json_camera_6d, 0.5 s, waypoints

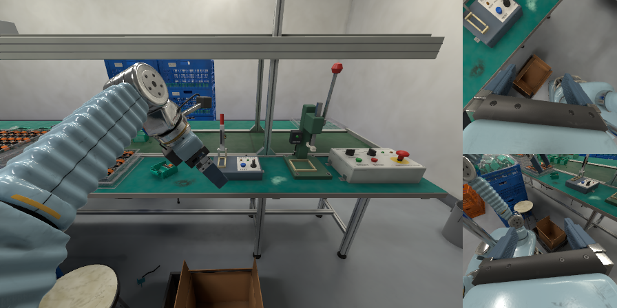R 323 146 188, -79 11 60, 50 -44 75, 94. L -51 37 446, 45 61 65, 52 42 -74, 94. Camera 414, 0 -90 -44
{"right": {"position": [0.323, 0.146, 0.188], "rotation": [-0.343, -0.893, -0.292, 0.504, -0.437, 0.745], "gripper": 0.094}, "left": {"position": [-0.051, 0.037, 0.446], "rotation": [0.728, -0.674, 0.128, 0.519, 0.419, -0.745], "gripper": 0.094}}

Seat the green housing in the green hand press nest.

{"right": {"position": [0.323, 0.145, 0.188], "rotation": [-0.343, -0.893, -0.292, 0.504, -0.437, 0.745], "gripper": 0.094}, "left": {"position": [-0.199, 0.035, 0.580], "rotation": [0.501, -0.862, 0.072, 0.700, 0.355, -0.619], "gripper": 0.094}}
